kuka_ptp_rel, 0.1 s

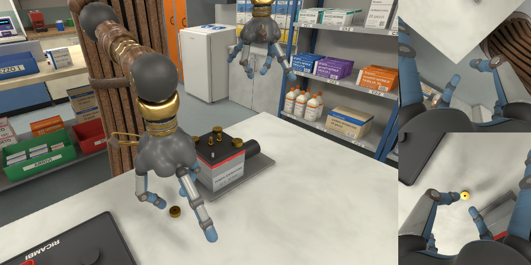R joints -59 33 50 65 -24 -88 -98, 636 99 61, 0 0 -100, -40 92 0, 36, tips 0 -28 179, 146 0 158, 0 28 179, -146 0 158. L joints -43 -56 52 137 41 -94 124, 258 462 199, 0 0 -100, 40 -92 0, 39, tips 0 30 179, 144 0 160, 0 -29 179, -146 0 158. Torso joints 601. Camera 1040 97 472, -84 15 -52, 21 98 -5

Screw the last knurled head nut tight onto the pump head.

R: PTP_REL {A1 0.32, A2 -0.14, A3 -0.13, A4 -1.06, A5 0.12, A6 1.03, A7 0.21}
R: GRIP(36.3)
L: GRIP(39.0)
